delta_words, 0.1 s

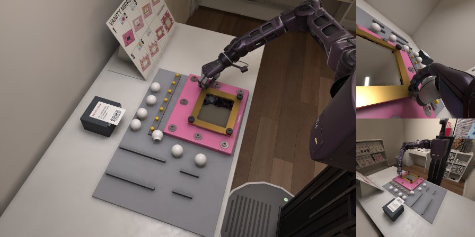R 152 878 785, -23 97 -12, -85 -26 -45, 17, tips 11 26 103, 20 53 104, 6 58 105, -9 35 47, -18 35 43. Base. Camera 943, 3 82 57, 100 -4 0

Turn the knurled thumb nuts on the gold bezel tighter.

R left 1 away 1 cw 4 close 15t511531484i498488495m498481491r500500500l500500500 B500500500
